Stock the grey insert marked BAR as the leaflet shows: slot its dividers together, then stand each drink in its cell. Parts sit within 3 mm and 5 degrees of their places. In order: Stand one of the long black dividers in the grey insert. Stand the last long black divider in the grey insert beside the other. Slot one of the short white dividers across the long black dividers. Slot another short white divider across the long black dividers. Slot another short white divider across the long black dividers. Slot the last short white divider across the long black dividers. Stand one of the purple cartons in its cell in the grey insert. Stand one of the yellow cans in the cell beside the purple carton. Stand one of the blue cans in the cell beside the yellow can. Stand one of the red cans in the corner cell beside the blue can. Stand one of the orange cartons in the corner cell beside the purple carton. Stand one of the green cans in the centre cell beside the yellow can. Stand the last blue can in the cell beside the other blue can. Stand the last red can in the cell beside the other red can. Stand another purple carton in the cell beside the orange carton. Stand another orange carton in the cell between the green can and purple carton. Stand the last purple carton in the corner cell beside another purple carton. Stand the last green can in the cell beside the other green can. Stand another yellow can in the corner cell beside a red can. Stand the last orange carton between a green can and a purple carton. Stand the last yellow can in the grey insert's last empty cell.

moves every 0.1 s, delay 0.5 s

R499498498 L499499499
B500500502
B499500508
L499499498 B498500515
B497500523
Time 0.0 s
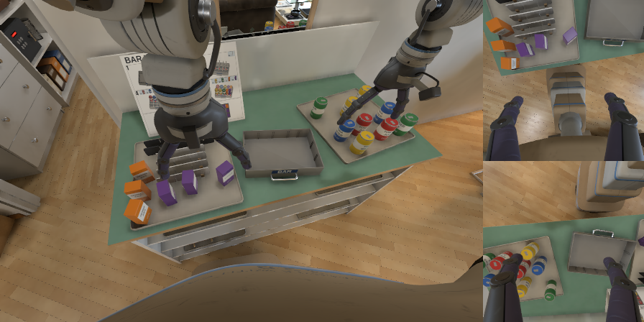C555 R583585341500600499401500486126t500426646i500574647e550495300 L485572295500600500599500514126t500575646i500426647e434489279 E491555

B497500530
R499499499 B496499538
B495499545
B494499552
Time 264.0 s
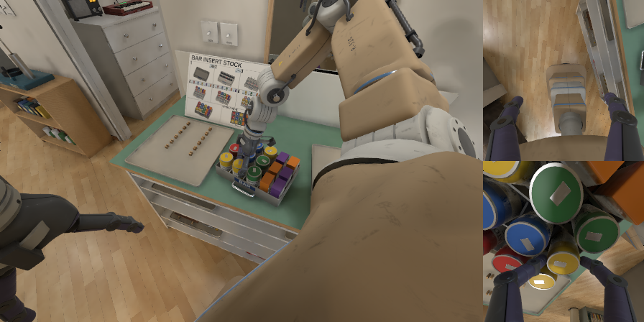C548 R500631362473596499507500400051t500465646i500533646e549516352 L446575267500600500565500576126t500575646i500426647e415499224 E450548

R500490499
R501480498t500495500i500506500
R501465497
R501452496499500500500
R504445491499500500500
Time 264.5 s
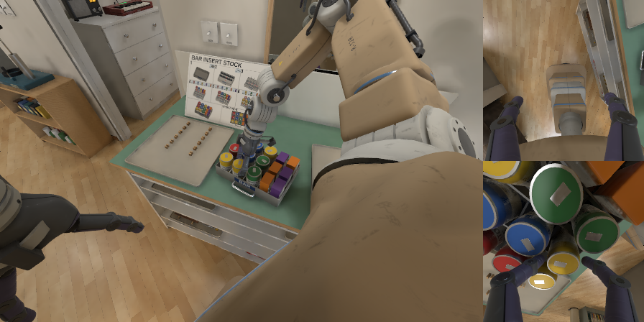C548 R500630362473596499507500400059t500462646i500537646e549516352 L446575267500600500565500576126t500575646i500426647e415499224 E450548

R507447487e520467477
R509465484
R509485484
R505495489
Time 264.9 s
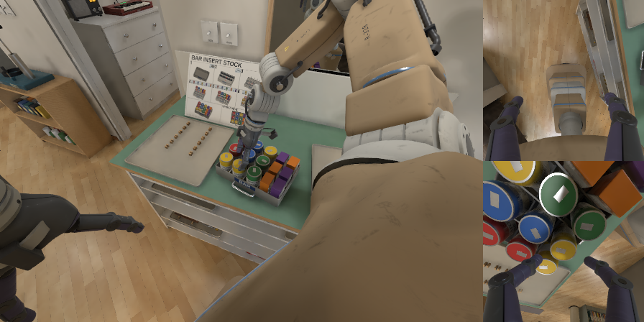C548 R500617361473596499506500400068t500457646i500542646e555507348 L446575267500600500565500576126t500575646i500426647e415499224 E450548

hold
hold
hold
hold
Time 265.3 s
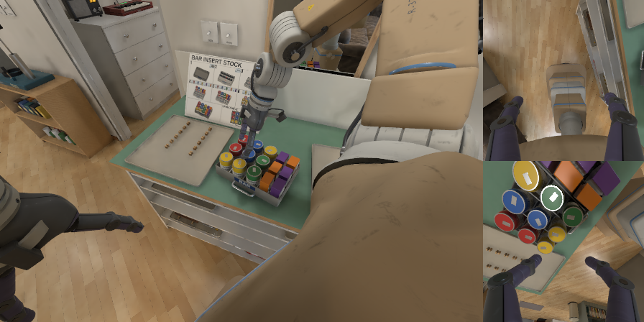C548 R503602356472596499506500400069t500457646i500543646e563497341 L446574267500600500565500576126t500575646i500426647e415499224 E450548

hold
hold
hold
hold
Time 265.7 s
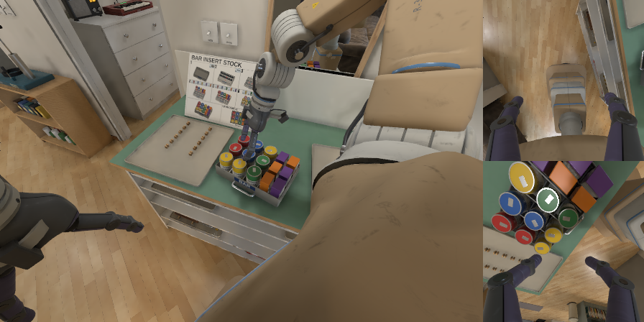C548 R504602355473596498507500400069t500457646i500543646e563497340 L446574267500600500565500576126t500575646i500426647e415499224 E450548

hold
hold
hold
hold
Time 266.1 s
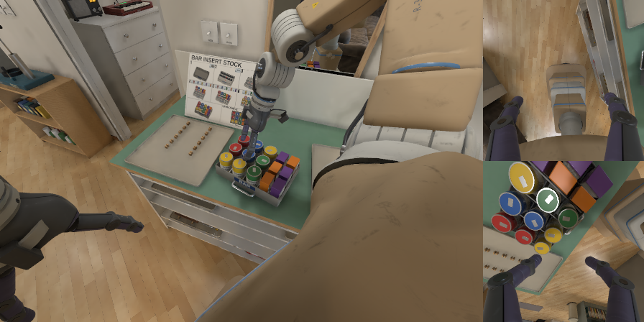C548 R504602355473596498507500400069t500457646i500543646e563497340 L446574267500600500565500576126t500575646i500426647e415499224 E450548

hold
hold
hold
hold
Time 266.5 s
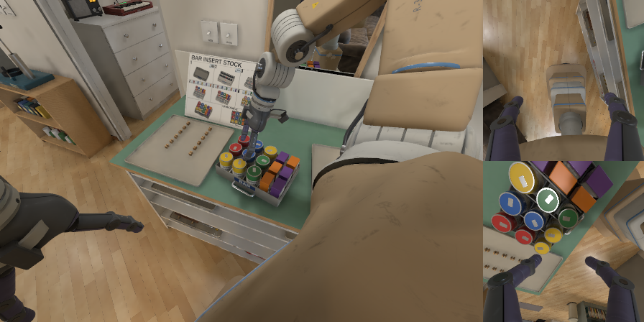C548 R504602355473596498507500400069t500457646i500543646e563497340 L446574267500600500565500576126t500575646i500426647e415499224 E450548

done
